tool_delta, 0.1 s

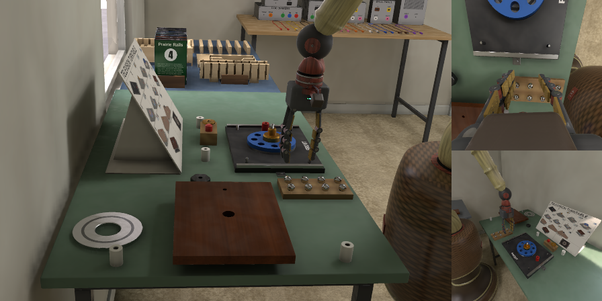R 205 497 1207, -3 100 4, 99 2 17, 56. Base. Camera 577, 2 38 92, 100 -4 0

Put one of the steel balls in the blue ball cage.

R466506502498496509472
